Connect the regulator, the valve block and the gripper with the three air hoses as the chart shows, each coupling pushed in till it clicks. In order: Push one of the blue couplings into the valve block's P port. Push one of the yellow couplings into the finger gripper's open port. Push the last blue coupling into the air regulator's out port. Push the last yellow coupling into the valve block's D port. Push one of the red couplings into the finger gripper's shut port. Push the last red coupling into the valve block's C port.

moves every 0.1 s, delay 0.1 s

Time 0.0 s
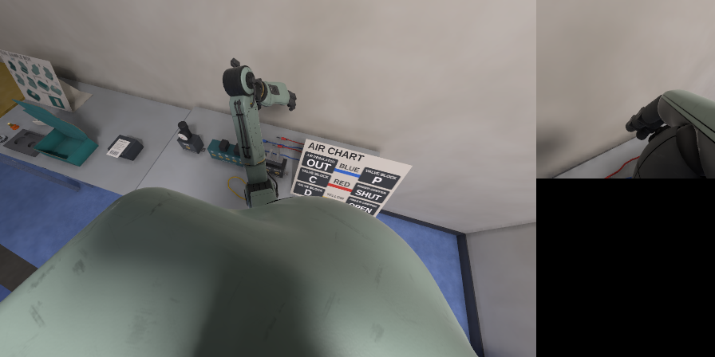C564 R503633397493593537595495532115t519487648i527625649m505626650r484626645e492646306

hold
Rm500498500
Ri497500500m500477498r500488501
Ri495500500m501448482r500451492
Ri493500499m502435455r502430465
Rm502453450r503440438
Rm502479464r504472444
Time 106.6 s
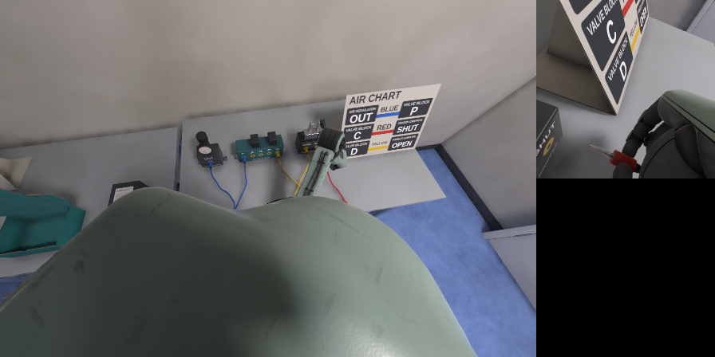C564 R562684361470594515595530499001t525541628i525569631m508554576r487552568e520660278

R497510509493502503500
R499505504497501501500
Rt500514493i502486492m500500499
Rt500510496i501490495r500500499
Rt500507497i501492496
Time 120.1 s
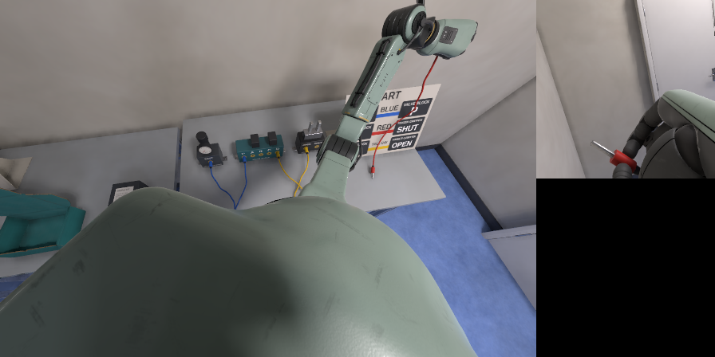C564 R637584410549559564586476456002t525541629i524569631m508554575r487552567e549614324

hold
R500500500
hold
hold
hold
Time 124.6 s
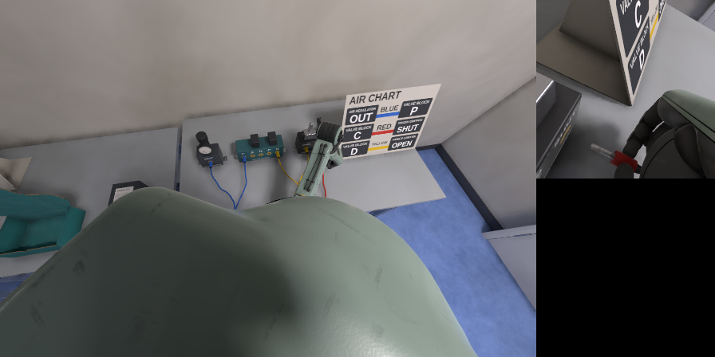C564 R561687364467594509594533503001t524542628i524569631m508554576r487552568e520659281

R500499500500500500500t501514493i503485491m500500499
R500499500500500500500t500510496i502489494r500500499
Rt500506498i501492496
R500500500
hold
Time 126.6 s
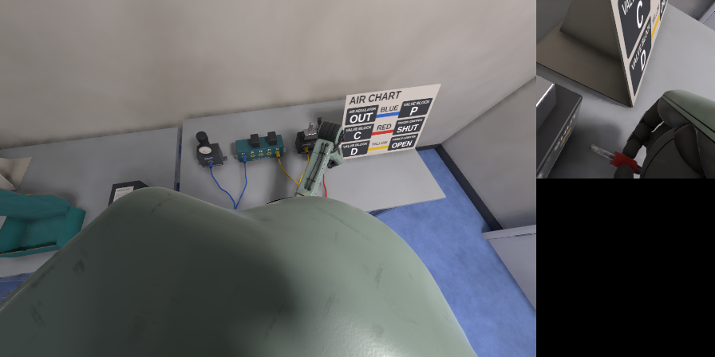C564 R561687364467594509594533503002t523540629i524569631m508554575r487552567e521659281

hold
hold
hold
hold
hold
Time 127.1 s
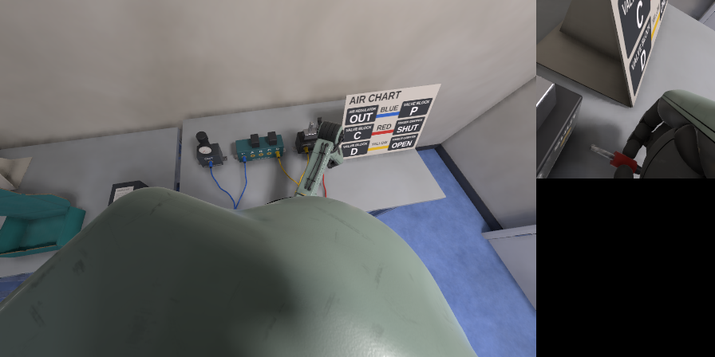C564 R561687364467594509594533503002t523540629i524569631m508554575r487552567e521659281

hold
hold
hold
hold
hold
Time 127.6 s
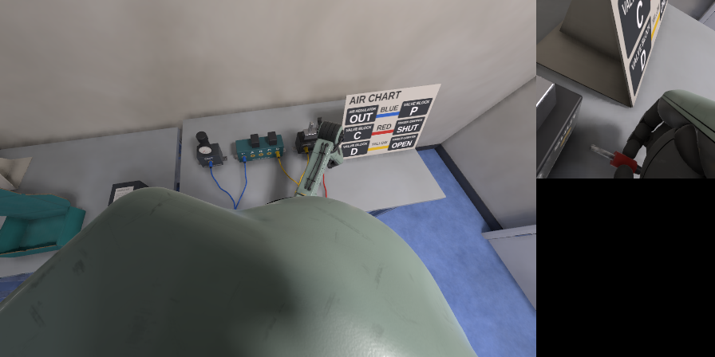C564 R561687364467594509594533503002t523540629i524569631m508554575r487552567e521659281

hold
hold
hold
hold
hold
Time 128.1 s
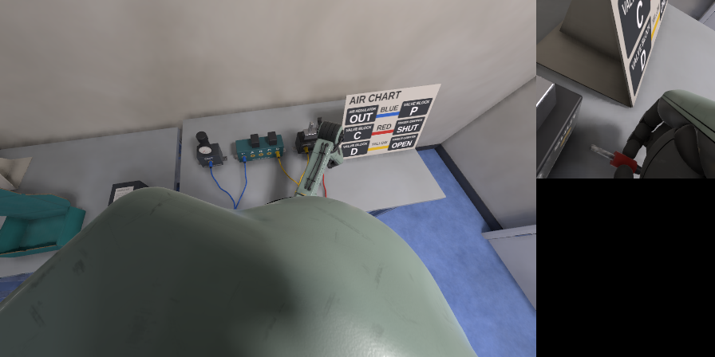C564 R561687364467594509594533503002t523540629i524569631m508554575r487552567e521659281

hold
hold
hold
hold
Rt500508496
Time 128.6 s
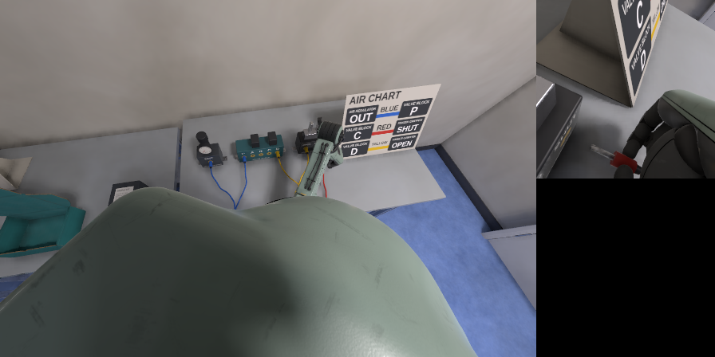C564 R561687364467594509594533503002t523540629i524569631m508554575r487552567e521659281

hold
hold
hold
hold
hold
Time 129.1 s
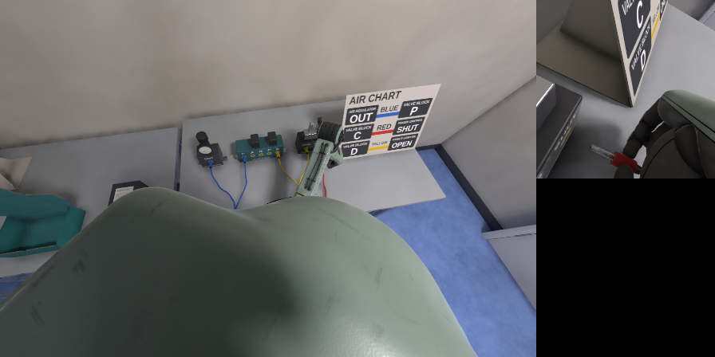C564 R561687364467594509594533503002t523540629i524569631m508554575r487552567e521659281

hold
hold
hold
hold
hold
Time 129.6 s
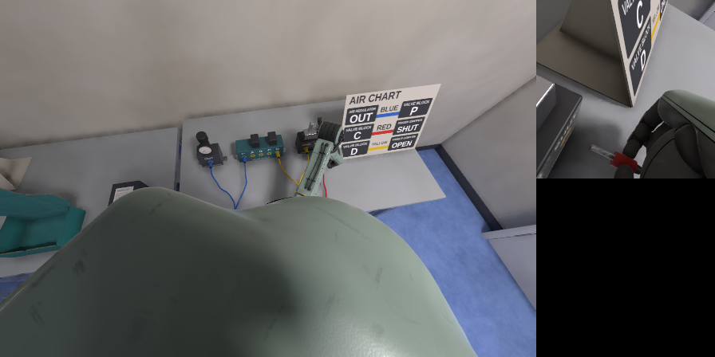C564 R561687364467594509594533503002t523540629i524569631m508554575r487552567e521659281

hold
hold
hold
hold
hold
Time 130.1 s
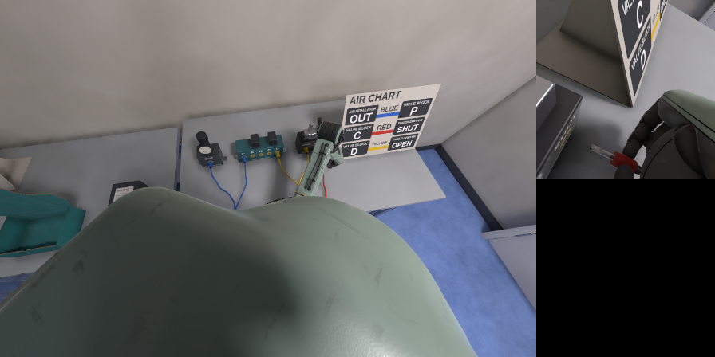C564 R561687364467594509594533503002t523540629i524569631m508554575r487552567e521659281

hold
hold
hold
hold
hold
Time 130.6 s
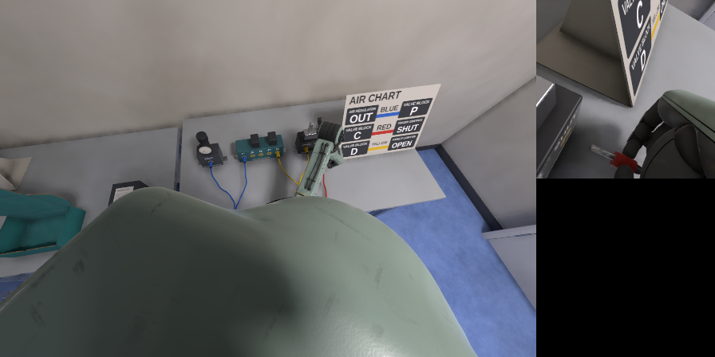C564 R561687364467594509594533503002t523540629i524569631m508554575r487552567e521659281

hold
hold
hold
hold
hold
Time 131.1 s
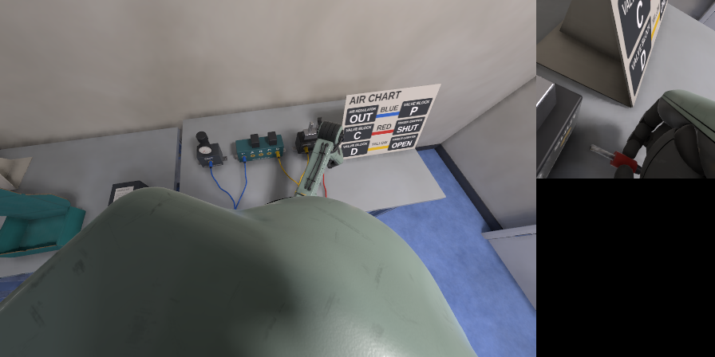C564 R561687364467594509594533503002t523540629i524569631m508554575r487552567e521659281

hold
hold
hold
hold
hold
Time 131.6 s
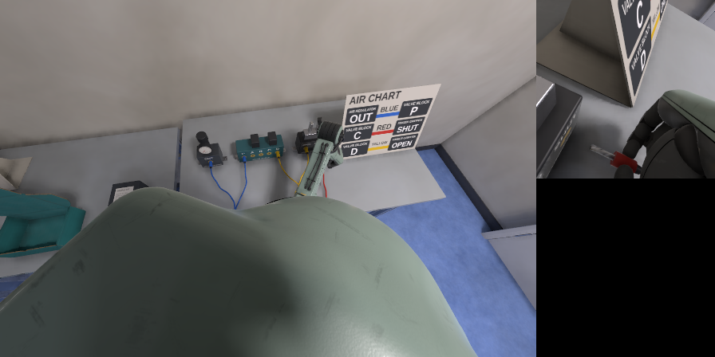C564 R561687364467594509594533503002t523540629i524569631m508554575r487552567e521659281

hold
hold
hold
hold
hold
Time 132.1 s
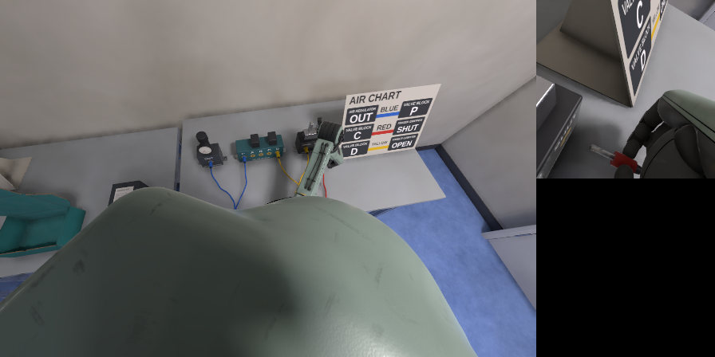C564 R561687364467594509594533503002t523540629i524569631m508554575r487552567e521659281

hold
hold
hold
hold
hold
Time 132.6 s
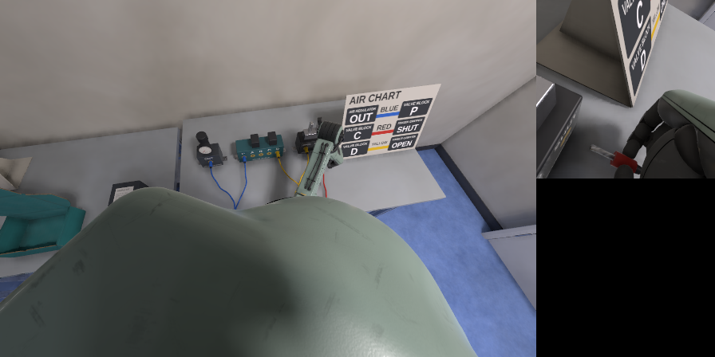C564 R561687364467594509594533503002t523540629i524569631m508554575r487552567e521659281

hold
hold
hold
hold
hold
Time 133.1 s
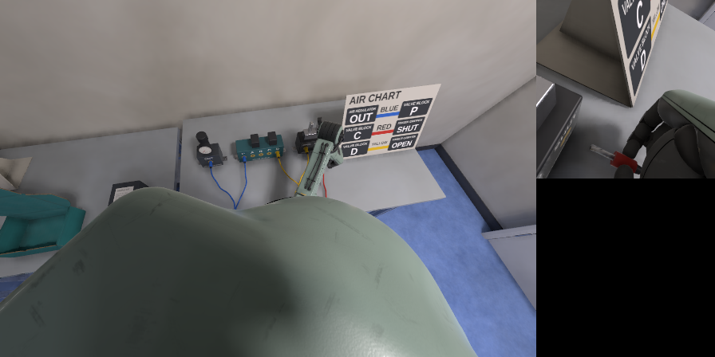C564 R561687364467594509594533503002t523540629i524569631m508554575r487552567e521659281

hold
hold
hold
hold
hold
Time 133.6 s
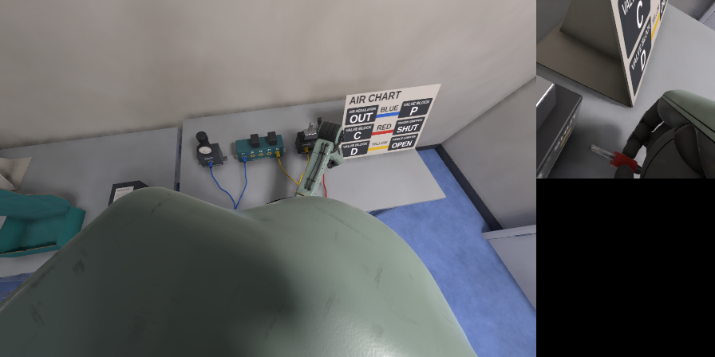C564 R561687364467594509594533503002t523540629i524569631m508554575r487552567e521659281

hold
hold
hold
hold
hold
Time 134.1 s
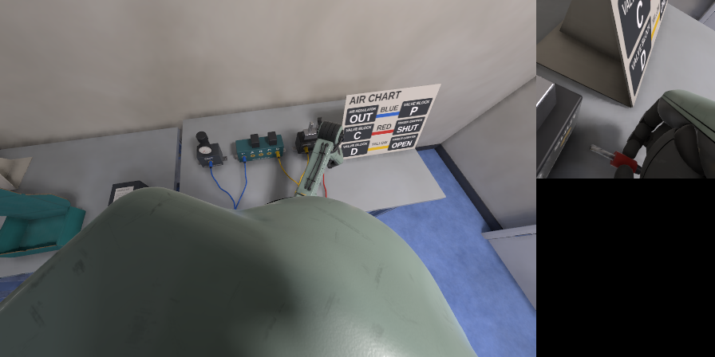C564 R561687364467594509594533503002t523540629i524569631m508554575r487552567e521659281

hold
hold
hold
hold
hold
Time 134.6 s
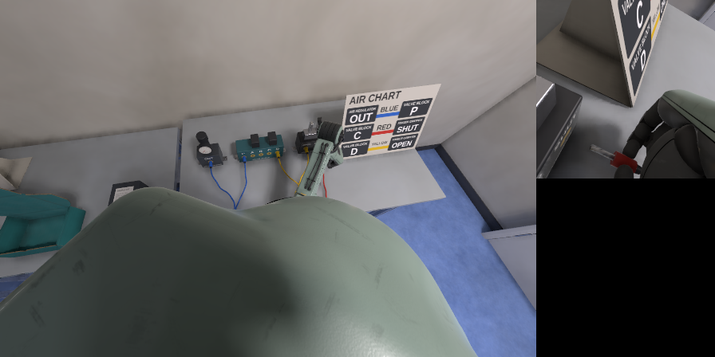C564 R561687364467594509594533503002t523540629i524569631m508554575r487552567e521659281

hold
hold
hold
hold
hold
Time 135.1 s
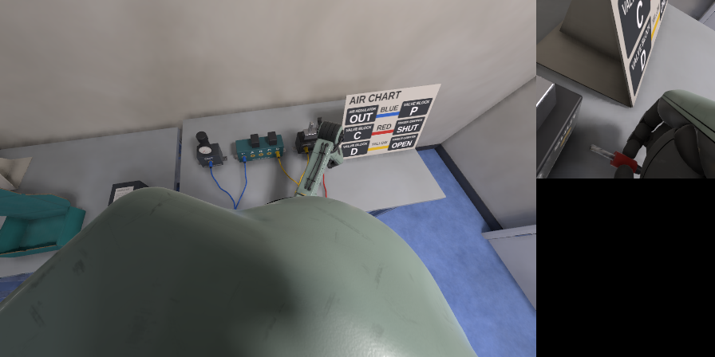C564 R561687364467594509594533503002t523540629i524569631m508554575r487552567e521659281

hold
hold
hold
hold
hold
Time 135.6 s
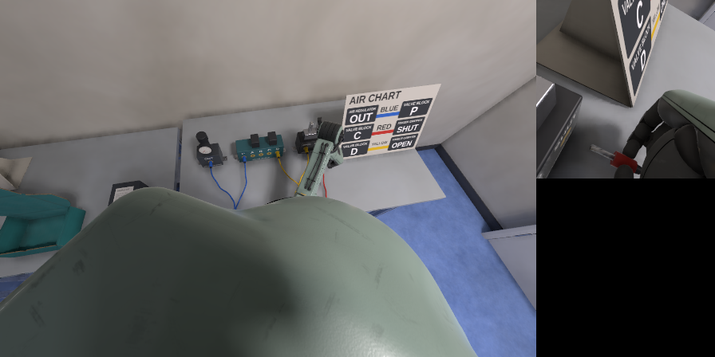C564 R561687364467594509594533503002t523540629i524569631m508554575r487552567e521659281

hold
hold
hold
hold
hold
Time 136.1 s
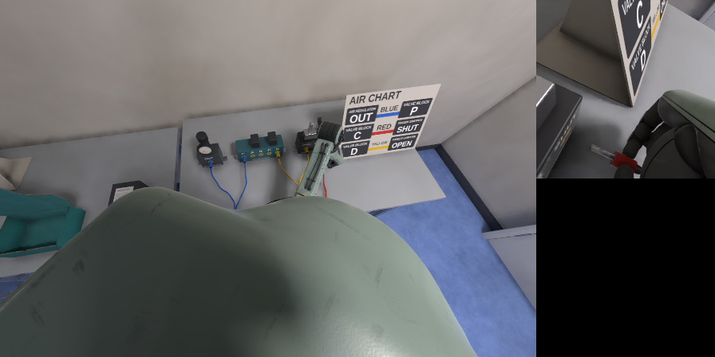C564 R561687364467594509594533503002t523540629i524569631m508554575r487552567e521659281

hold
hold
hold
hold
hold
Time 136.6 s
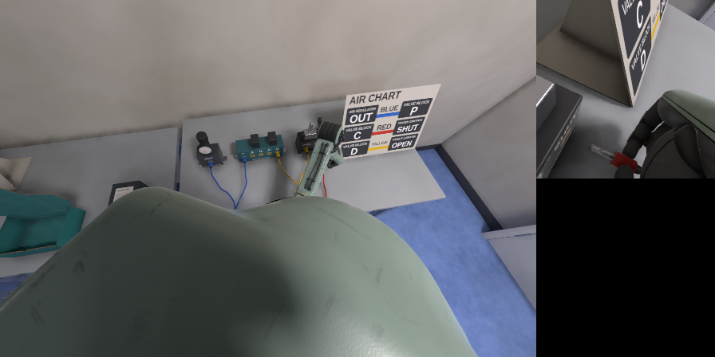C564 R561687364467594509594533503002t523540629i524569631m508554575r487552567e521659281

hold
hold
hold
hold
Ri501493497
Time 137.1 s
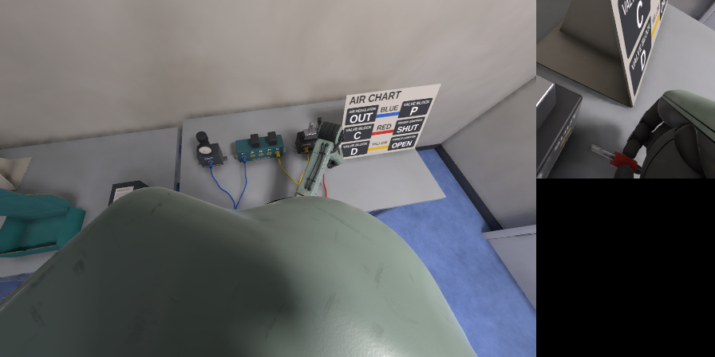C564 R561687364467594509594533503002t523540629i524569631m508554575r487552567e521659281

hold
hold
hold
hold
hold
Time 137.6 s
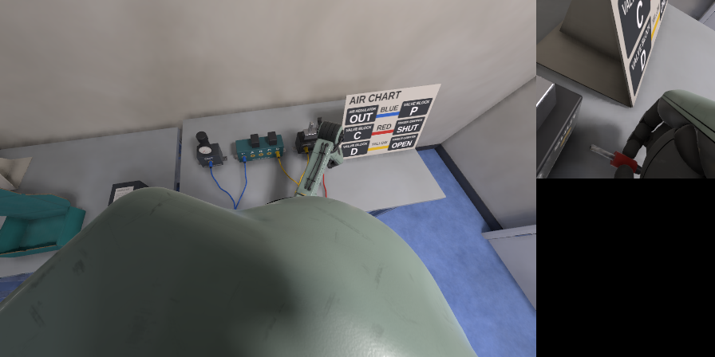C564 R561687364467594509594533503002t523540629i524569631m508554575r487552567e521659281

hold
R499498507498498500500
R499497513496496500500
R498497516497496500500t500509496i501492496
R497498516498498500500t500508496i501493496
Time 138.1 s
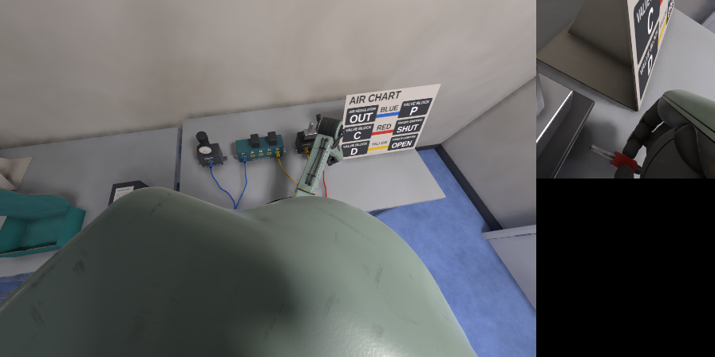C564 R561686367466594504594533505002t523541629i524569631m508554575r487552567e522657285

R498499513
R498499510
R499500505
hold
hold
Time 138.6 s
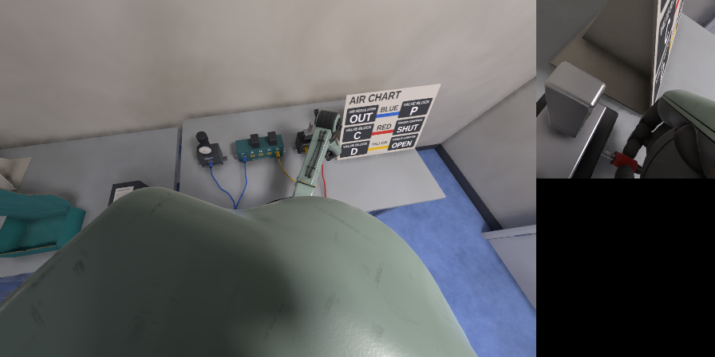C564 R560686373466594503594533505002t523541629i524570631m508554575r487552567e523655290

hold
R499499504
R498499508
R498500509
R499499509t502509496i502491496r500500501
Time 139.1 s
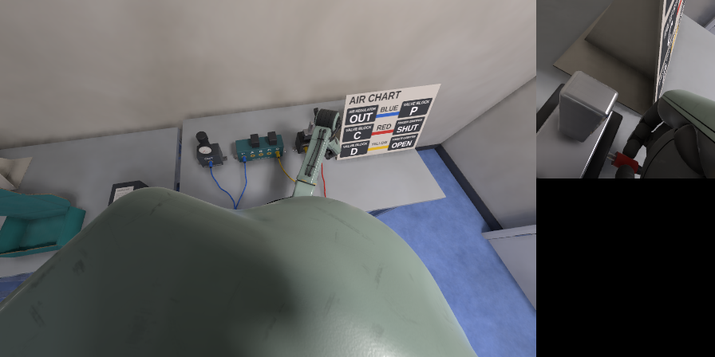C564 R560686375466594503594533505001t522541628i524570631m508554575r487552567e523654292

R499499508t502511495i502489495
Rt502509496i502491496
R500499503t501503499i501497499r500500499
R500499501t501499500i500501500r500500499
R500500500
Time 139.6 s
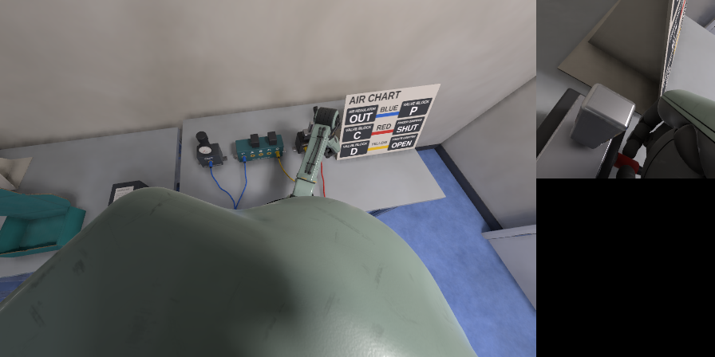C564 R559686376466594503594533505002t521540629i525570631m508554575r487552567e523653293

R500501499501499500500t500499499i499501499
R501503490505499501500t500499499i500501499
R502504481509500501500t500497500i500503500
R502503484507500501500
Rt500498500
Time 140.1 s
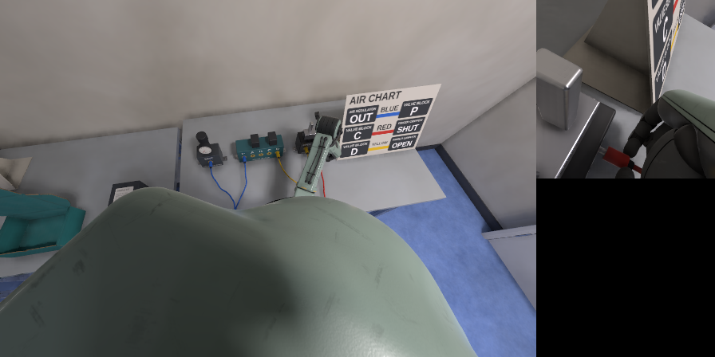C564 R560687371466593511594534509006t521538628i524573631m508554575r487552567e522657286

Rt501500500m500499506r500498505
Rt501501501i500498500m500499515r500496513
Rt501504501i501494500
Rt500505500m500500508
Ri500494500
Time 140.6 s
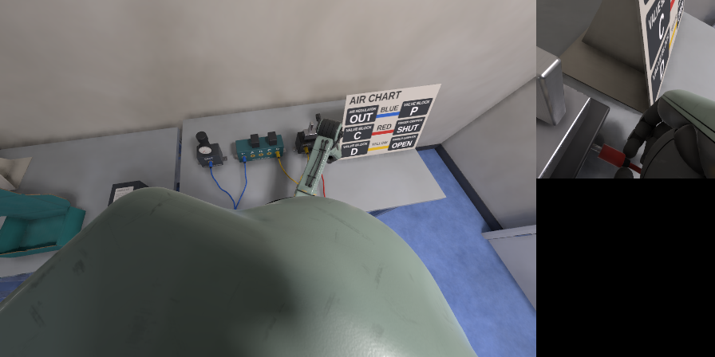C564 R560687371465593512594534509002t522540629i525569631m508553589r487548579e522658284

Rt500503500i500494500
Rt500499500i500494500
Rt501504497i501495496m500500499r500500499
Rt502513494i503488492m500500496r500500497
R499500500t502519491i503483489r500500496
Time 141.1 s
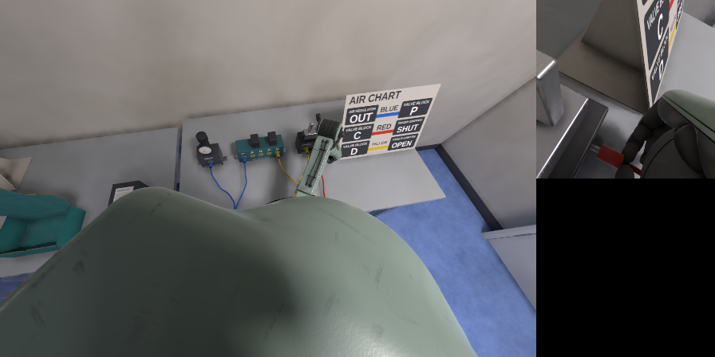C564 R560687371465593512594534509000t522541628i525565631m508552589r487548579e522658284

Ri503484490m500500496
R499499502m500500496r500500497
R498499504m500500496r500500497
R497499507m500500496r500500497
R497498510m500500496r500501497
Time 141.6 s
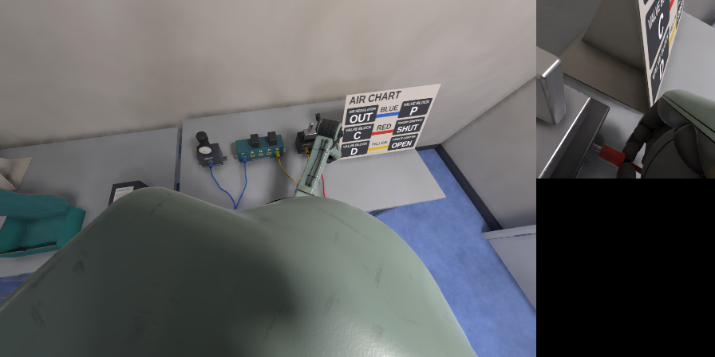C564 R560687372465593511594534509000t521543628i525565631m508553582r487548574e522658285

R497498512m500500496r500501497
R496498513
R496499512m500501497r500501497
R497499511
R497498510
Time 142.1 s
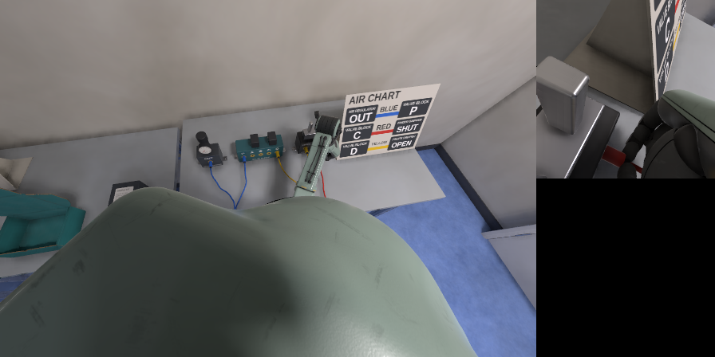C564 R559687375465593511594534508000t521544628i525566631m508553576r487550569e522656288

R496498511r500502499
R496499512
hold
hold
hold
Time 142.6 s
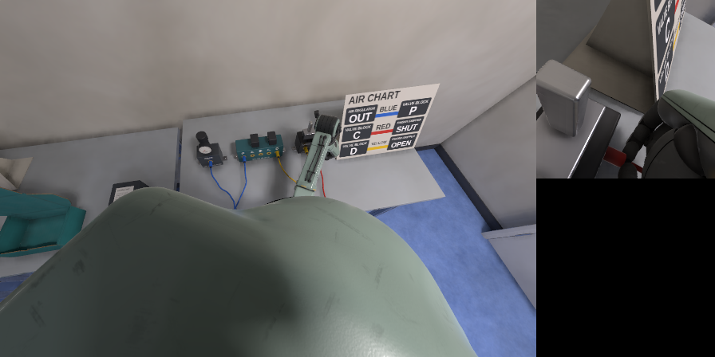C564 R559687376465593512594534508000t520544628i525566631m508554576r487552568e522656289

R497498511
R497498506
R498498502
R498499500
R498499498
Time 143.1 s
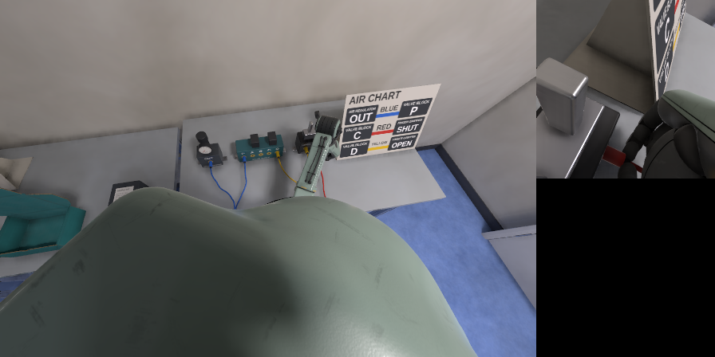C564 R559687374465593512594534509000t521544628i525566631m508554576r487552568e522657286

hold
hold
R499499499
hold
hold
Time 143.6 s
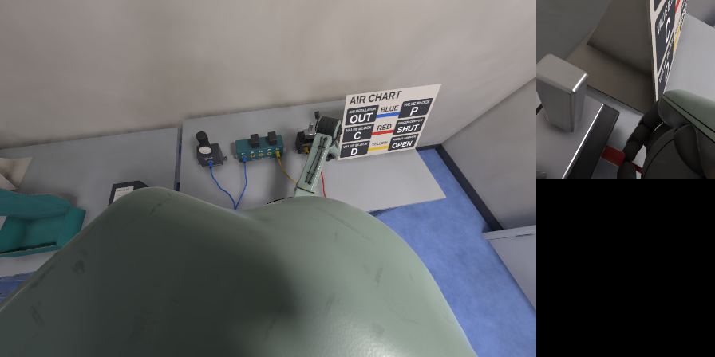C564 R559687374465593512594534509000t521544628i525566631m508554576r487552568e522657286

hold
R499499499
hold
hold
R499499499
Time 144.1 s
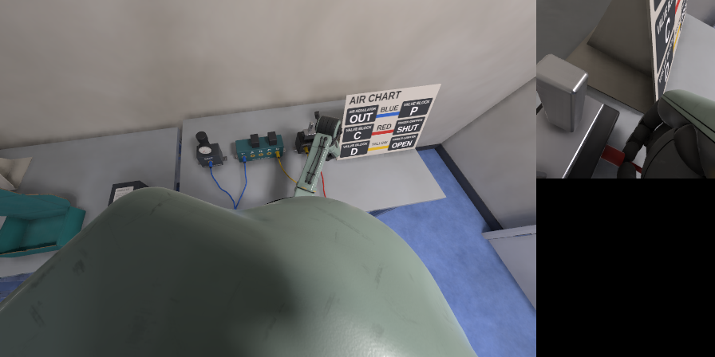C564 R559687374465593511594534509000t521544628i525566631m508554576r487552568e522657286

hold
hold
hold
hold
hold
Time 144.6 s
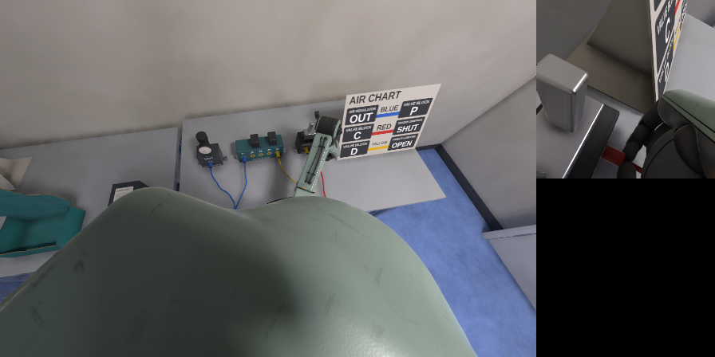C564 R559687374465593511594534509000t521544628i525566631m508554576r487552568e522657286

R499499499
hold
hold
hold
hold
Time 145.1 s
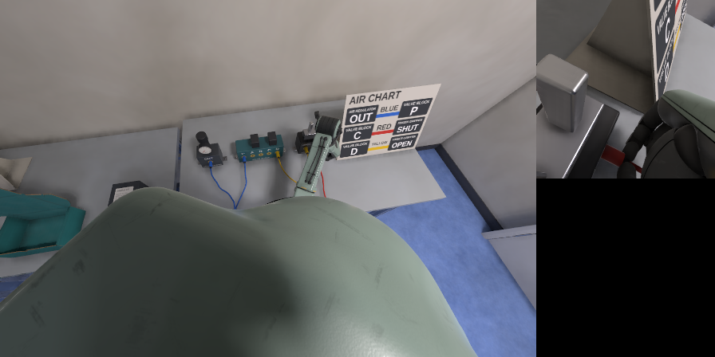C564 R559687374465593511594534509000t521544628i525566631m508554576r487552568e522657286

hold
hold
hold
hold
hold
